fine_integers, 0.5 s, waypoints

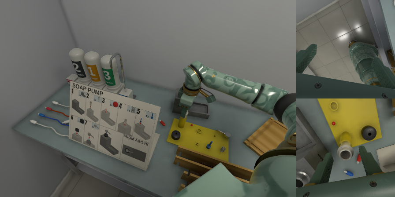R 393 -398 137, 0 -1 -100, -54 84 0, 52. L 471 392 360, 0 0 -100, 0 -100 0, 110. Base. Camera 103 -39 655, 61 -34 -72, -49 -87 0
39261,-39786,13694,8781,-30120,79,5234,47081,39224,36023,-31416,-4,9,11000,0,0,0

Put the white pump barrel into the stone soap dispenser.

39341,-39779,13547,8787,-30136,86,1534,47085,39216,36023,-31415,-4,4,11000,-7,-3,-4
